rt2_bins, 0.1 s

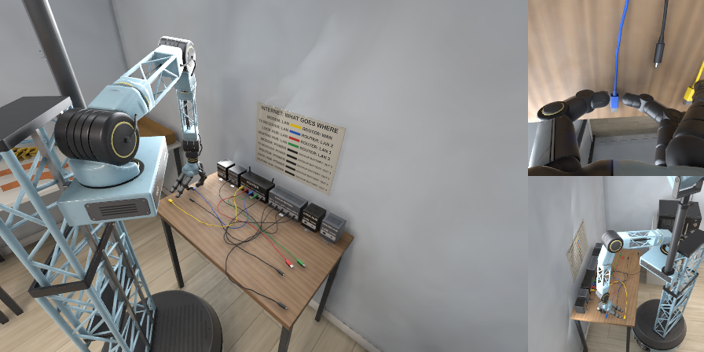R 226 558 24, -6 -5 -100, -83 -55 8, 18, tips 0 -22 158, 30 125 157, 0 20 160, -30 125 157. Base. Camera 322 -640 881, 22 81 -55, 97 -23 5

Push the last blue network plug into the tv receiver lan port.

0 128 128 124 128 128 128 224 128 128 128 128 128 128 128 128 128 128 128 128 128 128 128
